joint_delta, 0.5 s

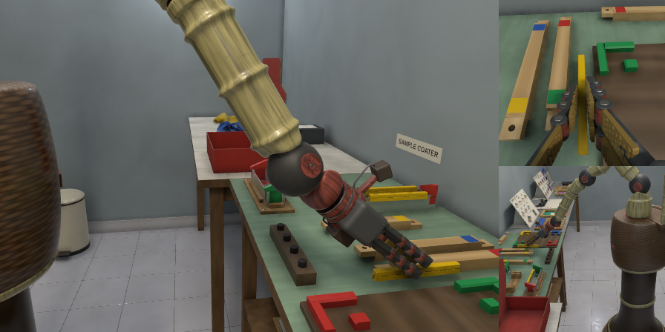R joints 42 43 73 31 137 23 28, 676 -481 51, 73 -29 -62, -38 -93 0, 11. Torso joints 412. Base. Camera 135 -795 374, 53 80 -27, 84 -55 1

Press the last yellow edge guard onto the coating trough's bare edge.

R500384461664304565586489 B500500500
